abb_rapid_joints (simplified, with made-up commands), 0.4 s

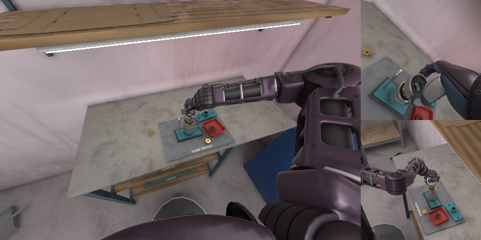R joints 102 44 -117 119 50 -58 80, 501 -104 1087, 0 -1 -100, 98 19 -1, 51, tips 14 8 105, 20 71 105, 5 72 105, -8 35 47, -18 35 42. Torso joints 807. Base. Head -7 52. Camera 126 -12 1522, 62 -7 -78, -12 -99 0
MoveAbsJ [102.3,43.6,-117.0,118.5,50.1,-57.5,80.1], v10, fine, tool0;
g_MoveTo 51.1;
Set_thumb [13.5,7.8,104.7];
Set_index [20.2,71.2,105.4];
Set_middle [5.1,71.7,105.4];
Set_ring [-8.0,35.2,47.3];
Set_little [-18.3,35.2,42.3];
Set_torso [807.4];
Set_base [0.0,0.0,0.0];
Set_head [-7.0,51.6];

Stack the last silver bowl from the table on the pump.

MoveAbsJ [97.8,43.2,-117.4,117.1,45.1,-56.6,82.0], v80, fine, tool0;
g_MoveTo 36.1;
Set_thumb [13.9,29.5,101.6];
Set_index [19.1,60.1,104.5];
Set_middle [5.1,60.6,103.5];
Set_ring [-8.1,35.4,47.2];
Set_little [-18.1,35.3,42.2];
